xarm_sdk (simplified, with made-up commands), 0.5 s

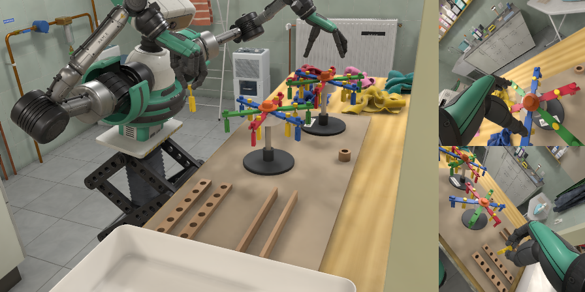R 347 -262 321, 0 -1 -100, 94 33 0, 7, tips 15 36 124, 24 57 126, 6 59 125, -9 41 61, -22 40 55. L 562 274 266, 0 -1 -100, -98 -18 0, 96, tips 15 12 123, 21 -106 124, 4 -106 125, -13 -107 122, -28 -104 102. Base. Camera 851 -1135 640, -40 80 -44, 91 42 -7
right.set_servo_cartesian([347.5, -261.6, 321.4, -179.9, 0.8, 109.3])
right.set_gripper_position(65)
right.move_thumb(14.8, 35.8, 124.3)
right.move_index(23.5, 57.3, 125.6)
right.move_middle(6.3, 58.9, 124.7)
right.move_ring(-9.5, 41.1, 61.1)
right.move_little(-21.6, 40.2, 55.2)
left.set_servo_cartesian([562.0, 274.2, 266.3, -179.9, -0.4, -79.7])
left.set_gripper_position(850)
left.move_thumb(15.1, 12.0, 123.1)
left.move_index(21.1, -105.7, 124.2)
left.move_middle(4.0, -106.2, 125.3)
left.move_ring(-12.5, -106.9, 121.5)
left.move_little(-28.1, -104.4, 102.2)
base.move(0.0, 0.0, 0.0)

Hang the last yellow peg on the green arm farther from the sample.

right.set_servo_cartesian([357.1, -146.2, 358.6, -179.9, -0.1, 129.6])
right.set_gripper_position(0)
right.move_thumb(15.0, 38.9, 123.5)
right.move_index(23.1, 55.1, 124.9)
right.move_middle(6.3, 57.7, 124.6)
right.move_ring(-9.6, 40.7, 61.4)
right.move_little(-21.4, 40.2, 55.2)
left.set_servo_cartesian([562.3, 274.4, 266.2, -179.9, -0.4, -79.8])
base.move(0.1, 0.1, 0.0)
